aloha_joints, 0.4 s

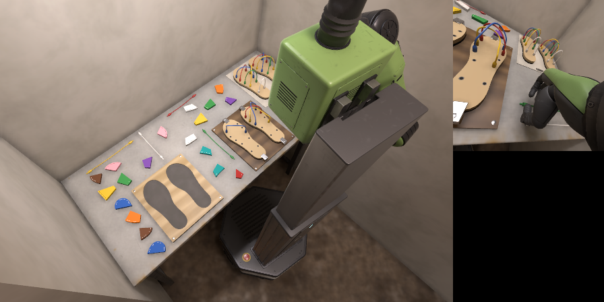R joints -38 19 100 -25 29, 237 -272 34, 2 4 -100, 98 -19 1, 10, tips 17 30 107, 18 65 108, 6 44 74, -10 40 66. Torso joints 917. Base. Camera -220 430 1105, 41 -28 -87, -55 -83 1
[-0.671, 0.332, 1.741, -0.431, 0.501, 0.10, 0.017, 0.030, 0.107, 0.018, 0.065, 0.108, 0.006, 0.044, 0.074, -0.010, 0.040, 0.066, 0.917, 0.000, 0.000, 0.000]

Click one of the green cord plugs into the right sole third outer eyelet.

[-0.652, 0.330, 1.699, -0.407, 0.514, 0.10, 0.017, 0.029, 0.107, 0.017, 0.064, 0.108, 0.006, 0.044, 0.074, -0.010, 0.040, 0.066, 0.917, 0.000, 0.000, 0.000]
